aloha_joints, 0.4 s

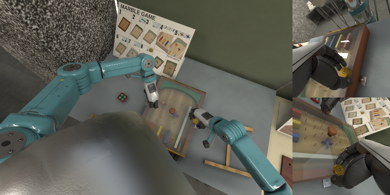R joints 33 43 -57 108 43 -52 5, 414 -133 72, 0 -1 -100, 66 75 -1, 30, tips 14 24 124, 24 69 125, 6 69 125. L joints 60 25 -77 68 100 -79 -96, 419 110 73, 0 1 -100, 66 75 1, 29, tips 16 -24 125, 24 -69 126, 6 -68 125. Torso joints 395. Base. Camera 138 15 808, 37 15 -92, 41 -91 1
[1.053, 0.433, -1.343, 1.194, 1.737, -1.380, -1.672, 0.31, 0.016, -0.024, 0.125, 0.024, -0.069, 0.126, 0.006, -0.068, 0.125, 0.569, 0.748, -0.996, 1.890, 0.752, -0.910, 0.092, 0.31, 0.014, 0.024, 0.124, 0.024, 0.069, 0.125, 0.006, 0.069, 0.125, 0.395, 0.000, 0.000, 0.000]

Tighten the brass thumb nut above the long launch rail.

[0.902, 0.684, -1.281, 1.605, 1.456, -0.893, -0.799, 0.31, 0.016, -0.024, 0.125, 0.024, -0.069, 0.125, 0.006, -0.068, 0.125, 0.835, 0.686, -1.148, 1.559, 1.517, -1.047, -1.042, 0.30, 0.014, 0.024, 0.124, 0.024, 0.069, 0.125, 0.006, 0.068, 0.125, 0.395, 0.000, 0.000, 0.000]
